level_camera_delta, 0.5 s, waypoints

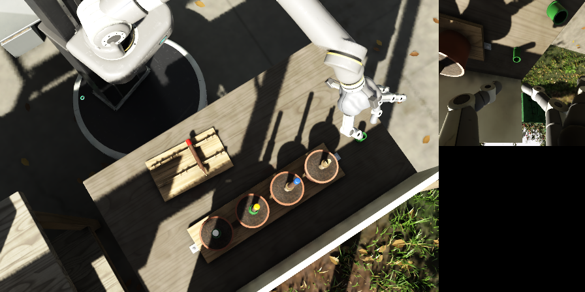R 409 1293 313, 40 81 -43, 71 2 70, 40, tips 0 -33 176, 30 125 157, 0 31 178, -30 125 157. Base. Camera 1443, -1 98 19, 100 1 0

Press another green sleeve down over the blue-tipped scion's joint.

R522562498509496506501t500499500i500500500m500501500r500500500
